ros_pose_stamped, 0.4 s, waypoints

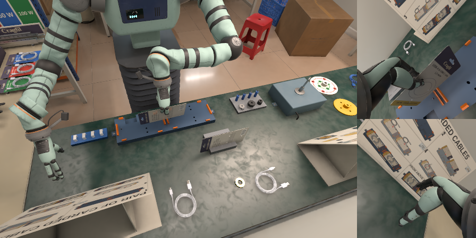R 523 -403 108, 0 0 -100, 100 0 0, 81, tips 13 -10 103, 18 89 104, 3 90 105. L 412 -15 136, -18 1 -98, -98 0 18, 0, tips 13 -33 105, 17 -41 105, 4 -41 105. Base. Camera 877 -99 723, -56 18 -81, 28 96 2
right_pose: {position: {x: 0.5230, y: -0.4033, z: 0.1079}, orientation: {x: 0.707, y: 0.708, z: 0.001, w: 0.000}}
right_gripper: {position: 0.0806}
right_thumb: {thumb_x: 0.0126, thumb_y: -0.0104, thumb_z: 0.1033}
right_index: {index_x: 0.0178, index_y: 0.0890, index_z: 0.1043}
right_middle: {middle_x: 0.0034, middle_y: 0.0896, middle_z: 0.1053}
left_pose: {position: {x: 0.4122, y: -0.0148, z: 0.1364}, orientation: {x: 0.705, y: -0.703, z: -0.067, w: 0.063}}
left_gripper: {position: 0.0000}
left_thumb: {thumb_x: 0.0129, thumb_y: -0.0326, thumb_z: 0.1047}
left_index: {index_x: 0.0174, index_y: -0.0410, index_z: 0.1051}
left_middle: {middle_x: 0.0042, middle_y: -0.0414, middle_z: 0.1055}
base: {forward: 0.0000, left: 0.0000, turn_left: 0.000}

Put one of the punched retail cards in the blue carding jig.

right_pose: {position: {x: 0.5234, y: -0.4027, z: 0.1085}, orientation: {x: 0.707, y: 0.707, z: 0.000, w: 0.000}}
right_thumb: {thumb_x: 0.0126, thumb_y: -0.0103, thumb_z: 0.1033}
left_pose: {position: {x: 0.3740, y: -0.0922, z: 0.1314}, orientation: {x: 0.703, y: -0.700, z: -0.091, w: 0.091}}
left_thumb: {thumb_x: 0.0140, thumb_y: -0.0431, thumb_z: 0.1012}
left_index: {index_x: 0.0170, index_y: -0.0350, index_z: 0.1031}
left_middle: {middle_x: 0.0038, middle_y: -0.0377, middle_z: 0.1032}
